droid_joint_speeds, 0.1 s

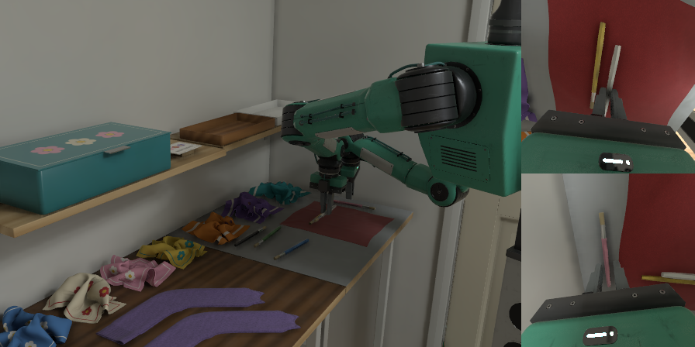R joints 29 1 -4 77 -7 -101 -26, 662 -262 49, 7 -16 -98, -47 86 -18, 21. L joints 73 -3 -108 58 84 -67 -5, 615 -89 40, 0 1 -100, -94 -33 0, 10. Torso joints 738. Base. Camera -526 1200 689, 72 -63 -30, -65 -76 3

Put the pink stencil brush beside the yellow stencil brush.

[0.00, -0.01, 0.08, -0.07, -0.05, 0.02, 0.19, 0.81, -0.04, -0.24, -0.10, -0.42, 0.16, 0.07, -0.19, 1.00, 0.002, 0.000, 0.000, 0.00]
